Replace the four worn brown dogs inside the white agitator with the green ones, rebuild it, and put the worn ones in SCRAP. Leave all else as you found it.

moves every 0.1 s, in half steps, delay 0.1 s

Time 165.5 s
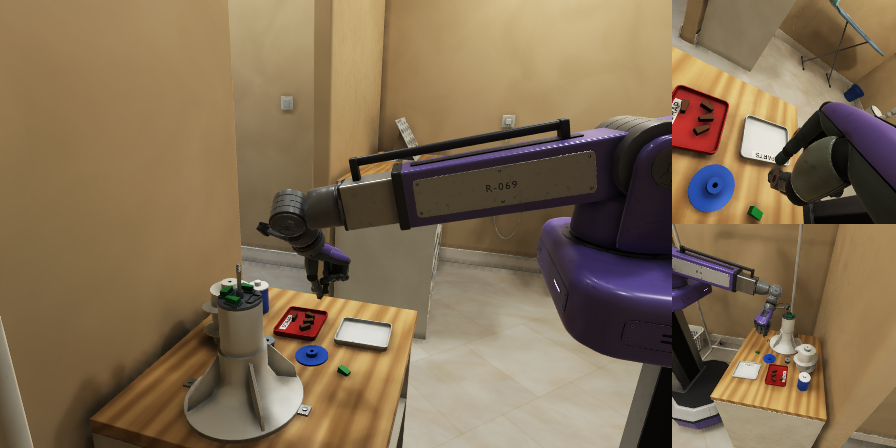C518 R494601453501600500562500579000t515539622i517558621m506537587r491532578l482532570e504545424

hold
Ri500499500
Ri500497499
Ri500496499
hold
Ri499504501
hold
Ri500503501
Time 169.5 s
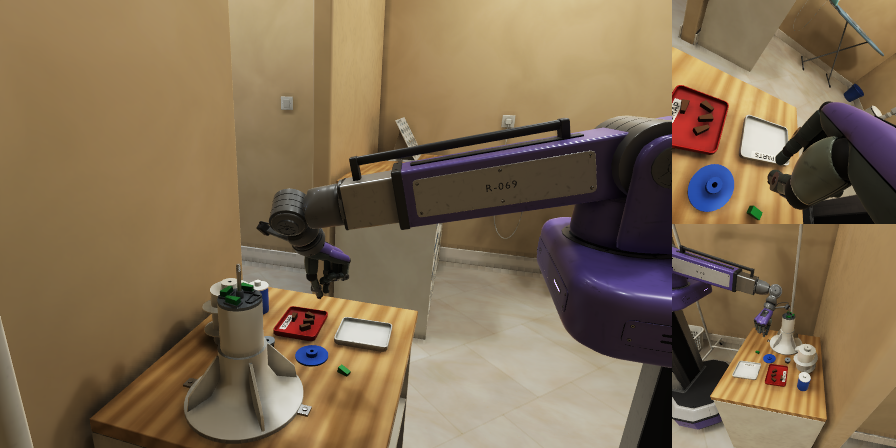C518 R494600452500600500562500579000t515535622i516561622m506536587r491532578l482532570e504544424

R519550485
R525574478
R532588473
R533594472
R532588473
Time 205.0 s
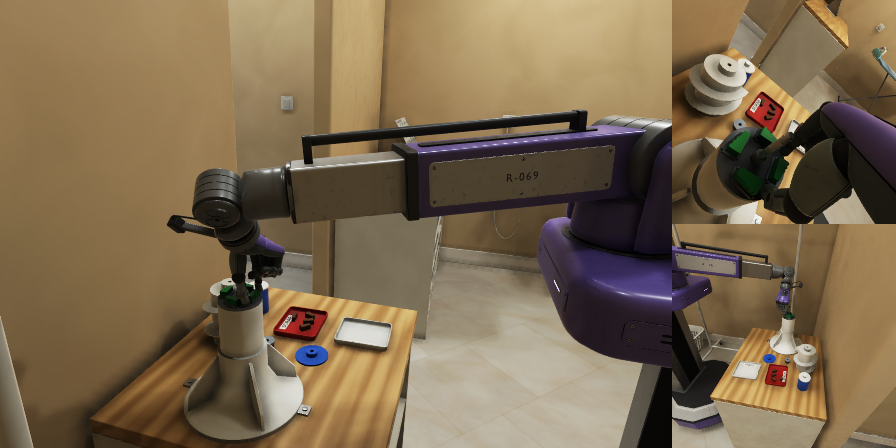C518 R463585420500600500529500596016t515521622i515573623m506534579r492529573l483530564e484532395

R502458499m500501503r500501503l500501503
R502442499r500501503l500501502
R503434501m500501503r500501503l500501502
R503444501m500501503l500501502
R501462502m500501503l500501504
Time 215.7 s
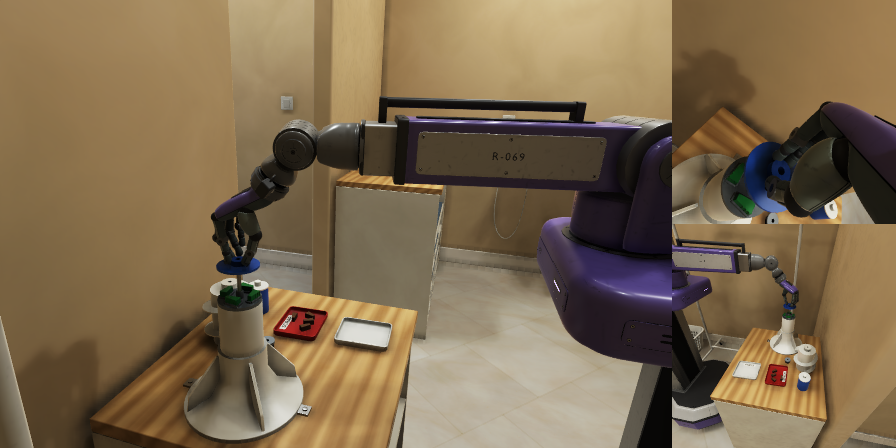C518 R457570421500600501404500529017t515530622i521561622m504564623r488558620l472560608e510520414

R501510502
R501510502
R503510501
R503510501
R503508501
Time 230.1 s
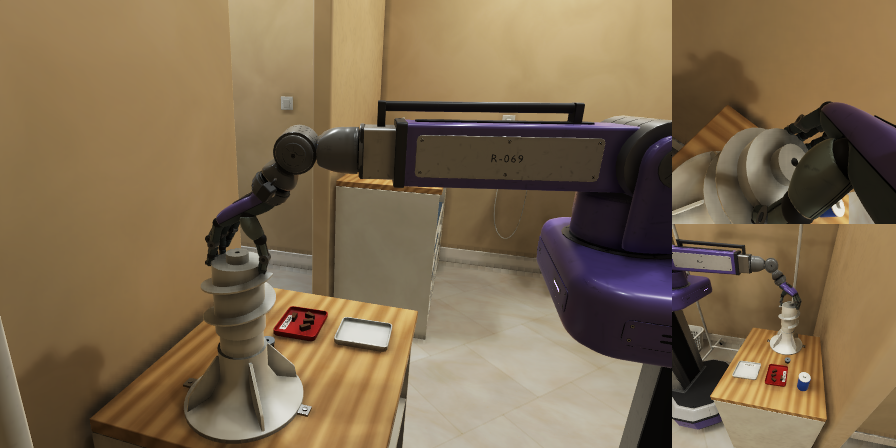C518 R458573421502600498404502529084t515502623i522601620m504601623r487596619l472596601e510521415

R502522504
R503518501
R503518501
R501520502
R501518502
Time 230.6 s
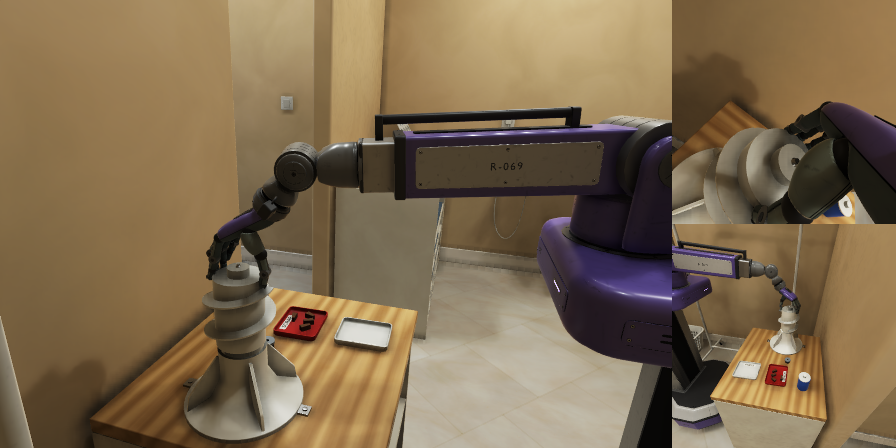C518 R458580421502600498404502529084t515502623i522601620m504600623r487596619l472596601e510527415

R501508502
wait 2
R503500501t501521499i499491502m500493501
Rt500501500i501500500m500501500r500501500
R501500502t500499500i500501500
Rr500501500l500501500
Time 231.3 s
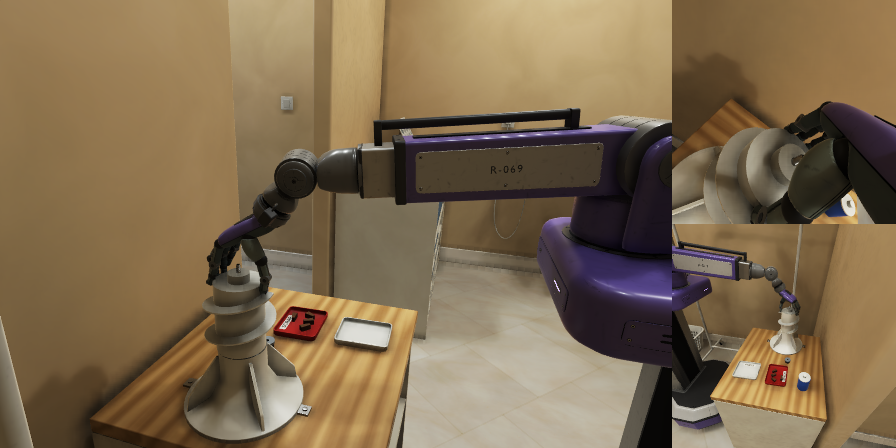C518 R458581421501600498404502529087t515499623i523602620m504602623r487597619l472596601e510528415

Rt500501500i499500500m500501500r500501500l500502499
Rt500501500i500501500r500502500
Rt500496500m500502500r500505500l500504498
Rt500490499i500501500m500502500r500505501l500504498
Rt500489499i499501500r500506500
Rt500494500i499500500r501504500
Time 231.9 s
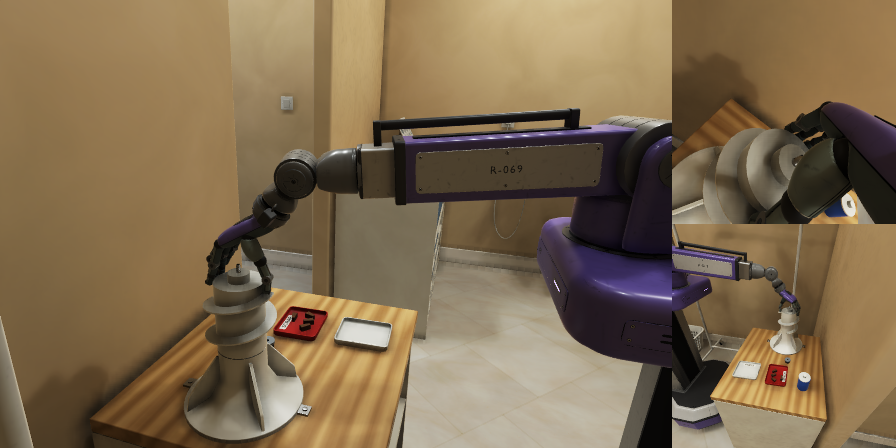C518 R457581421501600498404502529093t515490622i522604619m504604623r487604620l472601599e509529415

R501484502t500506500i499497501m500498499r501496500l500497502
R499458503t500512500i500493502m500494499r500490500l500494503
R498440505t500512500i500491503m500491500r500489499l500492504
R501434506t500510499i500490502m500490500r500491499l500492504
R502448519t500509500i500492502m500489500r500491500l500493503
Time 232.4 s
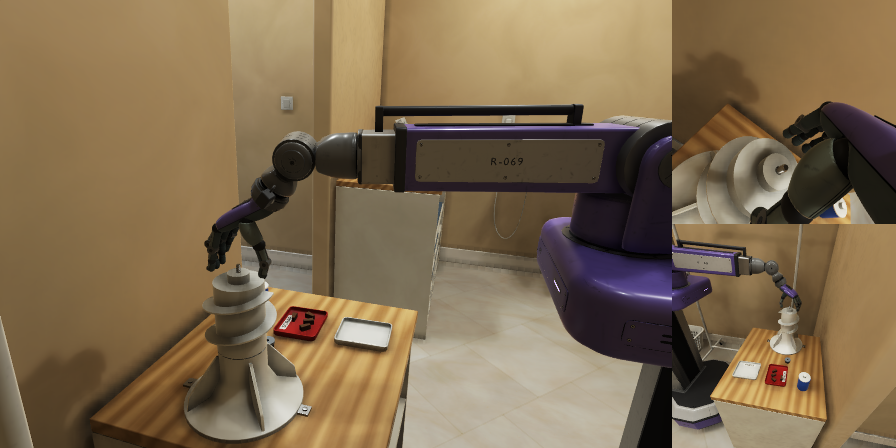C518 R457571421501600498404502529078t515502622i521594622m504595623r487593619l472593603e509520416

R505474541t500510500i500492501m500489500r500490500l501493503
R509512568501500502500t500509500i500491501m500489500r500489500l501492503
R512542591502500504500t500507500m500494500r500495500l500496501
R514560590502500504500t500506500i500494500m500495500r500496500l500496501
R512568576503500503500i500496500m500496500r500497500l500496501
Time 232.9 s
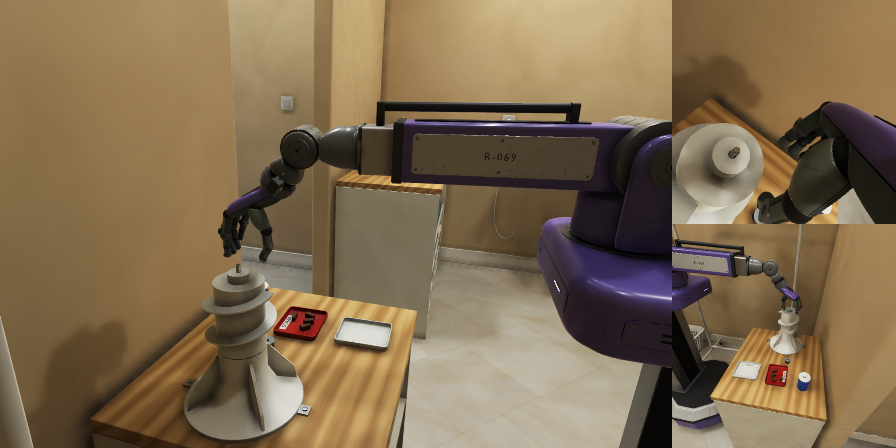C518 R459576439500600499404500529052t515514622i521582623m504582623r488581619l472584606e511524430

R509580559t500499500i500496500
R508598551t500499500
R506614548501500502500t500498500i499500500
R508618547t501509499i500495500m500497500
R508618547502500504500t500501500i500499500m500499500
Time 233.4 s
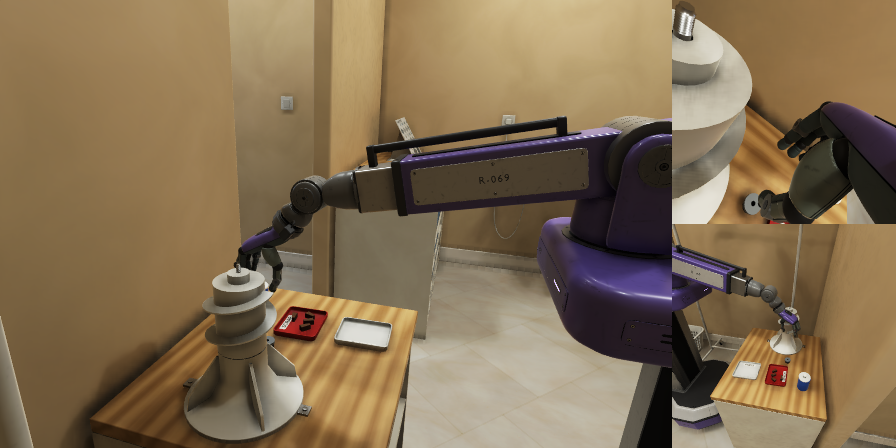C518 R460600452499600500404499529049t515515622i521579623m504578623r488579619l472580607e512541439

R508616547t500504500i500498500m500499500
R507608541t499498500i500502500m500501500
R505592535503500501500i500501500
R504574524m500501500
R505554515
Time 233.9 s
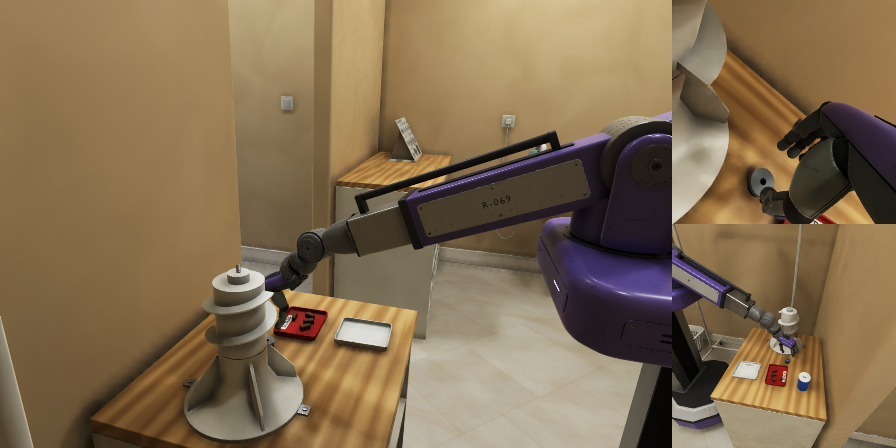C518 R461628463497600501404497528045t515517622i521578623m504578623r488579619l472580607e512567448

R503532507
R501512502
R500500500
hold
hold
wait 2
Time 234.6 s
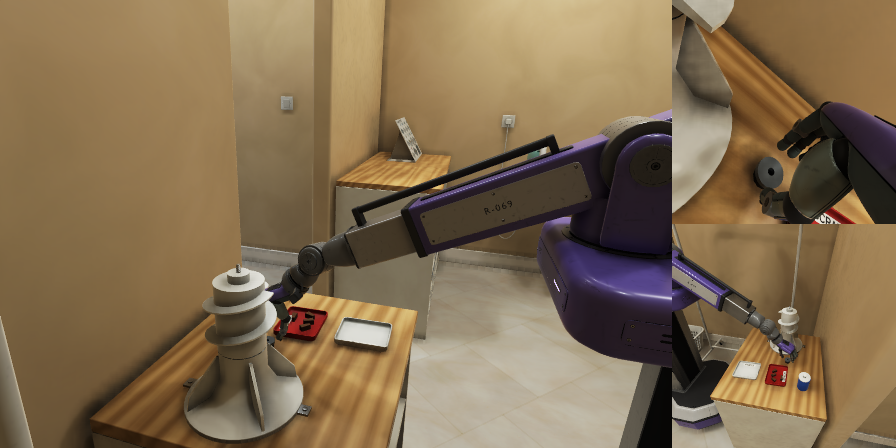C518 R462634464497600501404497528045t515517622i521578623m504578623r488579619l472580607e512574450

R499498498
hold
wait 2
R502510499
R502520499
R500522500
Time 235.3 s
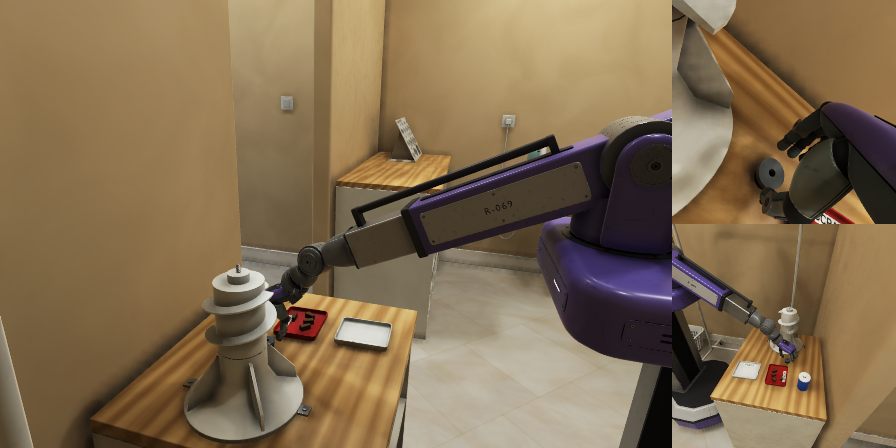C518 R462636464497600501404497528045t515517622i521578623m504578623r488579619l472580607e511576450

R502520499t500501500i500498500m500498500r500498500l500498500
R502510499t500505500i500495500m500495500r500495500l500495501
Ri500494500m500495500r500495500l500496501
Rt500504500i500493500m500495500r500495500l500497501
Rt500503500i500493500m500495500r500495500l500496500
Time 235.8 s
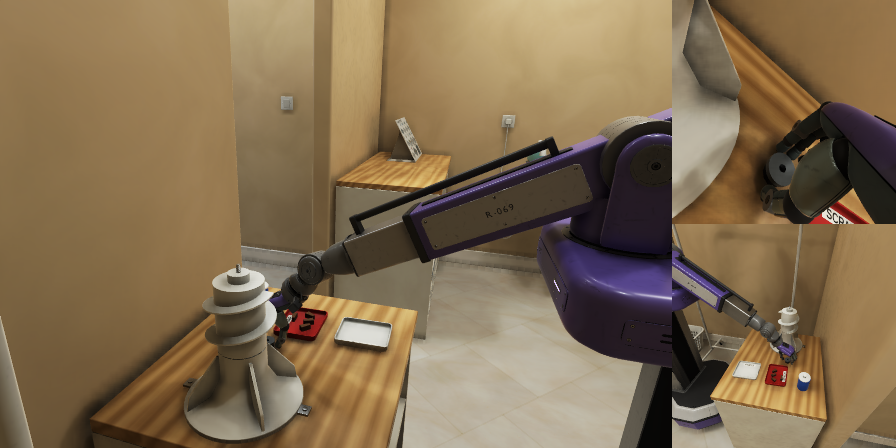C518 R462639463497600501404497528036t515521622i521572623m504573623r488574619l472576608e511578450

Rt500503500i500493500m500495500r500495500l500495500
Rt500504500i500493499m500495500r500495500l500495500
Rt500499500i500498500m500495500r500495500l500494500
Rt501505499i500496499m500500499r500493500l500493500
Rt501511497i500494499m500500499l500494500
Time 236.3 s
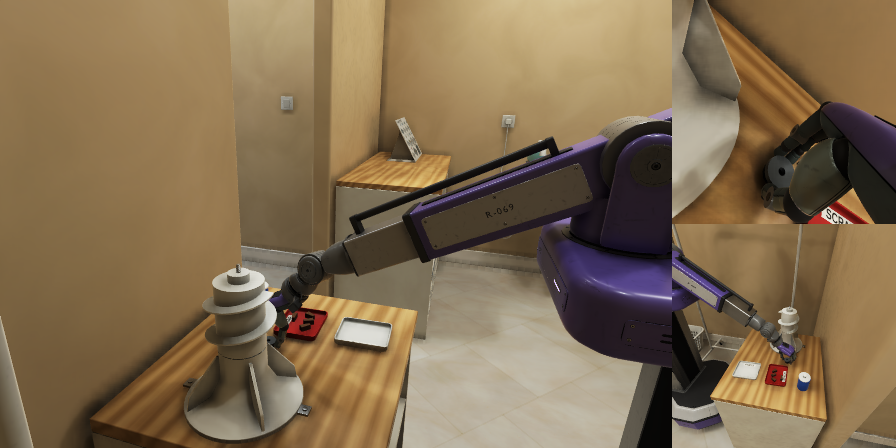C518 R461639463497600501404497528030t515521622i521566623m504568623r488567619l472569608e511578450

R500496500t501513497i500494499m500499499
R502474499i500493499
R500446496i499491498m500496499r500499500l500499500
R500416485
R498392475t501511498
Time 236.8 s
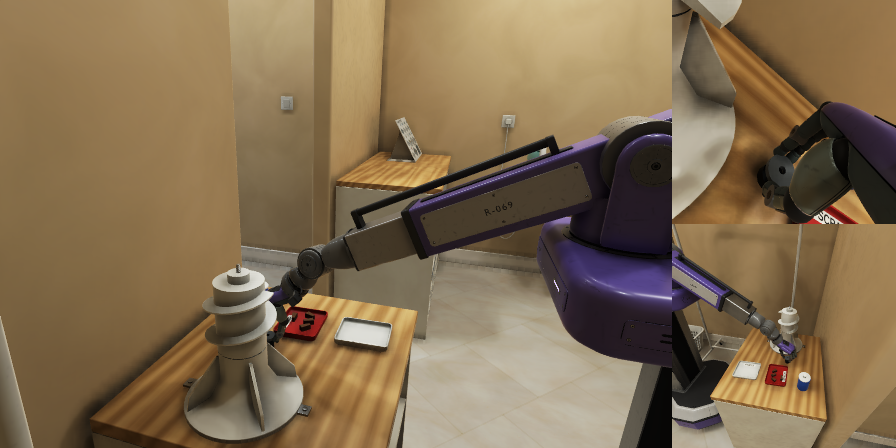C518 R461634463497600501404497528029t515523622i521566623m504569623r488561619l472563608e511573449

R499382468t501512497
R499378463
R498380461
R497380460
R497382458
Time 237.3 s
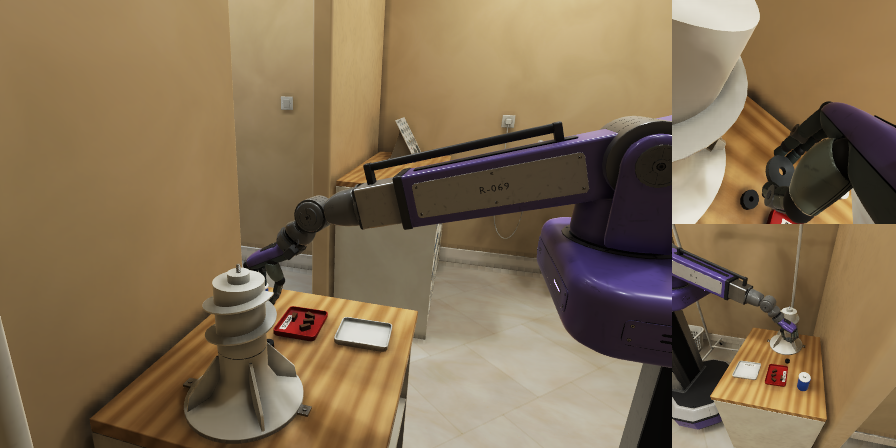C518 R460600453497600502404497529028t515523622i521566623m504568623r488561619l472562608e513542439

R497388458
R496400447498502501500
R494412433
R492422423m501493498r500497499l500499500
R493434420
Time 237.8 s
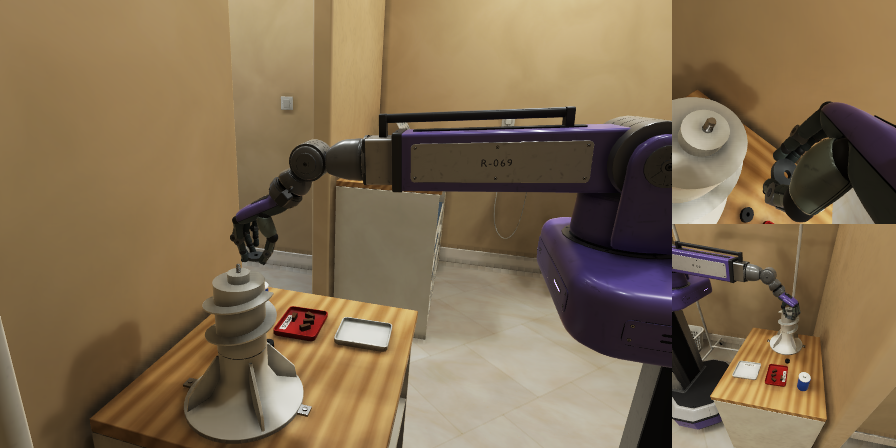C518 R459575441496600501405496530024t516526621i521562622m504569623r487562620l472562608e513525430

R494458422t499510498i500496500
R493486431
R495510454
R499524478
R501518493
